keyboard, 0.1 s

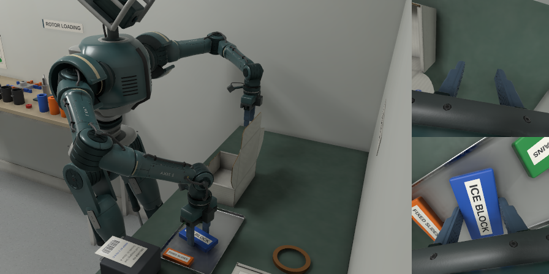R -2 767 904, -1 100 1, 65 0 76, 57. L 193 622 1446, 0 100 2, 42 -1 91, 50. Base. Camera 1592, 1 44 90, 100 -3 0

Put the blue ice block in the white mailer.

R> a1 r20 s1 x10
